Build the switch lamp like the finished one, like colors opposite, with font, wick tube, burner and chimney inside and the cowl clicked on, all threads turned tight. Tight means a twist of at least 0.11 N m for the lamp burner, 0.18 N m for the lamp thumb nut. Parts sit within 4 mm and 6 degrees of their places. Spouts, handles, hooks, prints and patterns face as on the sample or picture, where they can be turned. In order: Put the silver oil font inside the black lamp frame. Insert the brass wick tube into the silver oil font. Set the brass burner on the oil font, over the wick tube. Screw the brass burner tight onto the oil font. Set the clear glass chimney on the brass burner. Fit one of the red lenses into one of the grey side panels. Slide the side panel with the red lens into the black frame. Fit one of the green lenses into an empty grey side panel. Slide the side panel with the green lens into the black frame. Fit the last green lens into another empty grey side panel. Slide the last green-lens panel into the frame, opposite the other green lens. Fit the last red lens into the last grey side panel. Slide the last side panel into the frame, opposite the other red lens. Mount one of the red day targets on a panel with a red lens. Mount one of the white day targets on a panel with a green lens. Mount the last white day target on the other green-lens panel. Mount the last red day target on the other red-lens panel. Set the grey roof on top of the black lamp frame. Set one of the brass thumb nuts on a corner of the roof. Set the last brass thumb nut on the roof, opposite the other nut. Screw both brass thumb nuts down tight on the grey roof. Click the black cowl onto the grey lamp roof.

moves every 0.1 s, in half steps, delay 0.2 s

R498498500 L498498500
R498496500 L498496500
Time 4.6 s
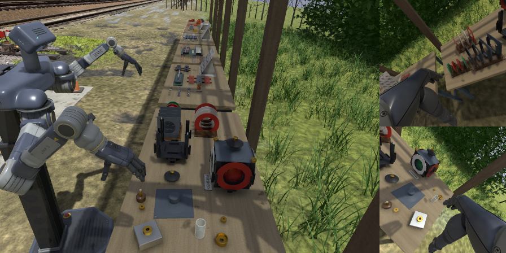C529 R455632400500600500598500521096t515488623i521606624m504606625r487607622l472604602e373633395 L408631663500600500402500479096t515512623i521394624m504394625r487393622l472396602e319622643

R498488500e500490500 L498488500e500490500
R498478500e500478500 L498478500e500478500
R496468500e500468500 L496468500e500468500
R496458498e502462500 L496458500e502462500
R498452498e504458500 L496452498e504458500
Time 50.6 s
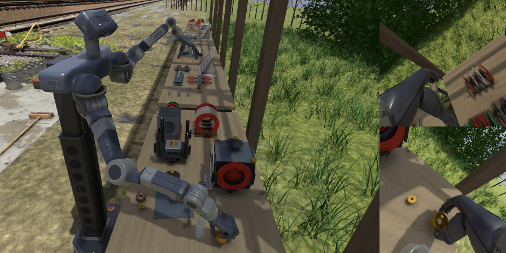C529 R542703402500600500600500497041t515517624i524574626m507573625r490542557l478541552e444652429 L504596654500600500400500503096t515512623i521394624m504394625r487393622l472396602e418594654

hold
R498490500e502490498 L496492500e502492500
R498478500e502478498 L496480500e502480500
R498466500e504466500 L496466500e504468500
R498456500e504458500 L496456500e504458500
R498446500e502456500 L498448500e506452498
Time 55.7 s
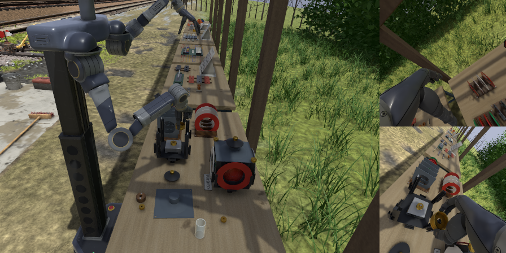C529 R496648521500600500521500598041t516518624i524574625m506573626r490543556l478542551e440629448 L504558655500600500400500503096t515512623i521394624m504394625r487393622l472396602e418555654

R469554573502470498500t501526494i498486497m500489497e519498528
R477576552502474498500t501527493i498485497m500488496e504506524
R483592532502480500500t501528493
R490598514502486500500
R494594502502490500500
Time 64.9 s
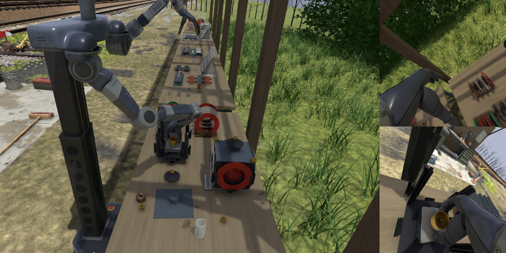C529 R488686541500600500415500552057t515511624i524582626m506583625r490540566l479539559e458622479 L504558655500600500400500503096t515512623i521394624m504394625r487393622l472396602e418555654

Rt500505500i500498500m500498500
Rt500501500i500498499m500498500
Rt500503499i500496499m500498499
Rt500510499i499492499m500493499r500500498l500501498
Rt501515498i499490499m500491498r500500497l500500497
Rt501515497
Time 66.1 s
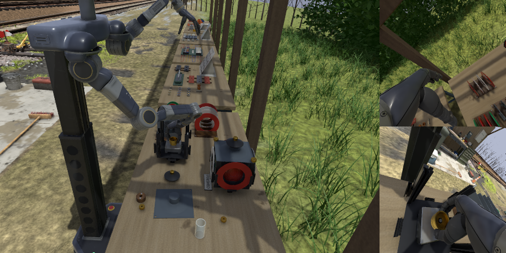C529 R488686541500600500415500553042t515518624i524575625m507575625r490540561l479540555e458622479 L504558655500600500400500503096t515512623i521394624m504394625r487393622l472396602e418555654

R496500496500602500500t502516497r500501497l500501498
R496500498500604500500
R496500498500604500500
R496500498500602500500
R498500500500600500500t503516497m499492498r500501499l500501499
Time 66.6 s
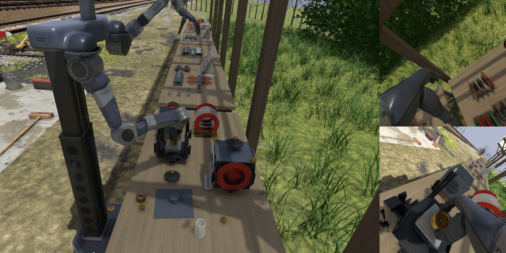C529 R488686541500600500485500599042t514518624i524575625m507575625r490541557l479541552e435636468 L504558654500600500400500503096t515512623i521394624m504394625r487393622l472396602e418555654

R498498500500598500500
R496498500500592500500
R496500498498588500500m500493498r499502499
R496500500498584500500
R496500500498582500500e516500510
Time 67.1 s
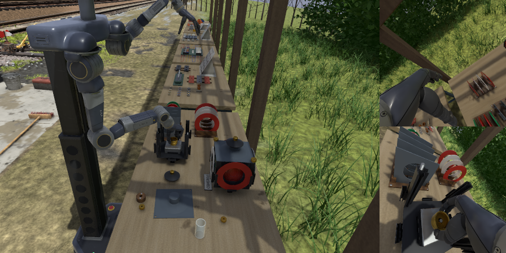C529 R488686541499600501570500571042t515518624i524575625m506575625r490542556l478542551e412642471 L504558655500600500400500503096t515512623i521394624m504394625r487393622l472396602e418555654

R496500500498586500500
R496500500498592500500
R498500500498596500500e573488545
R498498502498600500500
R498498502498602500500
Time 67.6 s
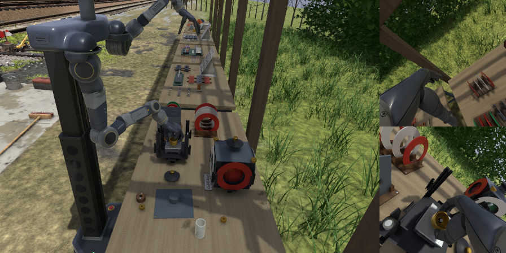C529 R488686541499600501600501498042t515518624i524575625m506575625r490543556l478542551e417642475 L504558654500600500400500503096t515512623i521394624m504394625r487393622l472396602e418555654

R498498500498598500500
R496498500498564500500
R496498500500526502500
hold
hold
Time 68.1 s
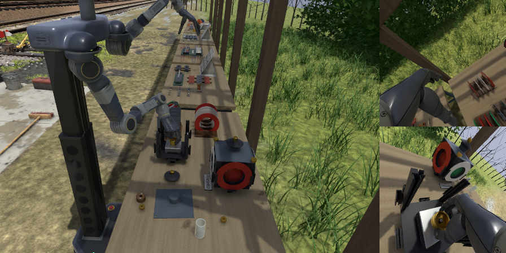C529 R488686541501600500566500425042t515518624i524575625m506575625r490543556l478542551e433636491 L504558655500600500400500503096t515512623i521394624m504394625r487393622l472396602e418555654

Rt502513498i499492499m500494499
R498498500t501505500i500497500m500498500
Rt500499500i500501500m500501500
Rt500498500i500502500m500502500
Rt500497500i500503500m500503500
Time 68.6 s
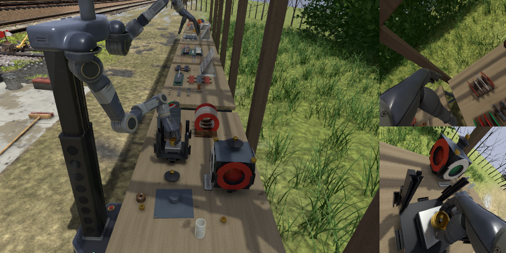C529 R488686541500600501564501423043t515518624i524576625m506575625r490543556l478542551e434635492 L504558654500600500400500503096t515512623i521394624m504394625r487393622l472396602e418555654

R498498498t500496500i500503500m500504500
Rt500495500i500504500m500505500r500499502l500499501
Rt500497500r500498506l501498505
Rm500502500r500498504l500498504
Rr500497504l501498504
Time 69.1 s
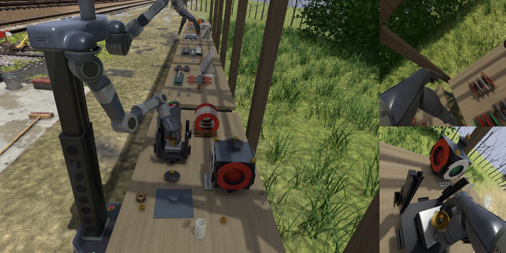C529 R488686542500600501564501423054t515512624i524581625m506581625r490542557l478541551e434635492 L504558655500600500400500503096t515512623i521394624m504394625r487393622l472396602e418555654

Rr500499505l501499504
R498498498l501500504
R498498498500494500500
R498500498500462500500r500500502
R498502496500422498500
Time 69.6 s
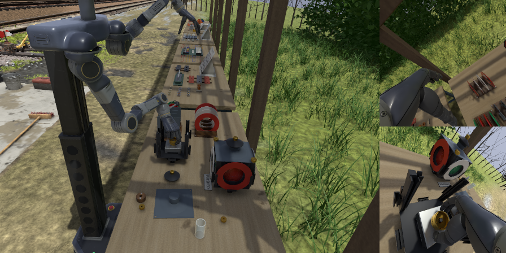C529 R488686541499600501565501424056t515511624i524582625m506582625r490540565l479539559e434635492 L504558655500600500400500503096t515512623i521394624m504394625r487393622l472396602e418555654

R494500494500402498500r500500501
R494498496500398500500
R496498498502402500500
R498500500502408498500
R500500498502412498500
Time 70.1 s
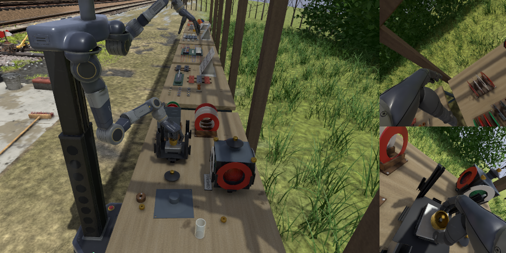C529 R487686541499600500599501489056t515511624i524582625m506582625r490540566l479539559e421641478 L504558654500600500400500503096t515512623i521394624m504394625r487393622l472396602e418555654

R500498498500416498500
R500498498500418498500
R498500496502418498500
R500498496502418498500
R498498498500412500500
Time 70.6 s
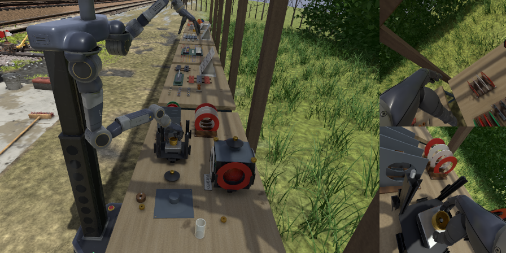C529 R487686541499600500577500564056t515511624i524582625m506582625r490540566l479539559e410642473 L504558655500600500400500503096t515512623i521394624m504394625r487393622l472396602e418555654

R498500498500402500500
R500500498500398500500
R498498498500396500500
R498498498500396500500
R498498498502396500500
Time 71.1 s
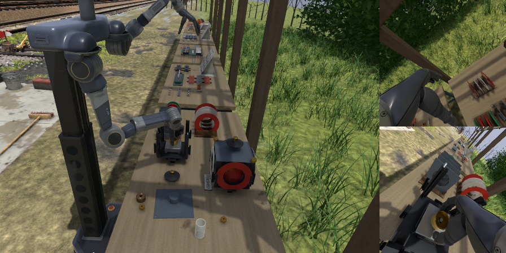C529 R488686541500600500500500600056t515511624i524582625m506582625r490540566l479539559e425640472 L504558655500600500400500503096t515512623i521394624m504394625r487393622l472396602e418555654

R498498498502398500500
R496498500500398500500
R496498500500424500500
R498496498500466500500
hold
